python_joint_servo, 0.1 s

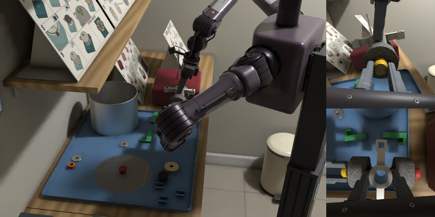R joints 118 20 -121 115 -49 2 -24, 455 -5 196, 23 20 -95, 46 -88 -7, 41. L joints 61 67 -117 111 29 28 -140, 423 82 151, 37 -93 -7, -90 -34 -27, 25. Torso joints 826. Base. Camera -269 1296 1008, 45 -72 -52, -85 -53 1
right.servo_j([2.068, 0.355, -2.112, 1.999, -0.864, 0.031, -0.420])
right.gripper.move(0.041)
left.servo_j([1.070, 1.167, -2.050, 1.934, 0.500, 0.486, -2.443])
left.gripper.move(0.025)
torso.move(0.826)
base.move(0.000, 0.000, 0.000)

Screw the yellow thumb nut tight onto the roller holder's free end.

right.servo_j([2.073, 0.362, -2.108, 2.007, -0.865, 0.030, -0.415])
right.gripper.move(0.031)
left.servo_j([1.067, 1.168, -2.050, 1.936, 0.504, 0.484, -2.444])
left.gripper.move(0.040)
